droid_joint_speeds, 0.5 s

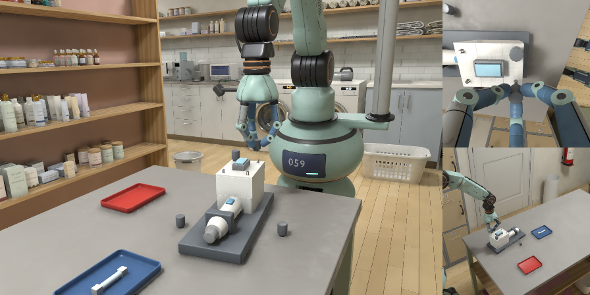R joints 1 14 112 0 45 -161, 424 -8 959, 0 0 -100, -94 35 0, 15, tips 0 -16 145, 14 7 145, -13 8 145. Torso joints 256. Base. Camera 1119 284 1145, -85 -47 -26, -48 88 -3

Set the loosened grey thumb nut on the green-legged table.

[0.27, -0.08, 0.21, 0.06, -0.14, 1.58, 1.00, 0.000, 0.008, -0.004, -0.010, -0.004, -0.005, 0.007, -0.007, -0.006, 0.000, 0.000, 0.000, 0.000]
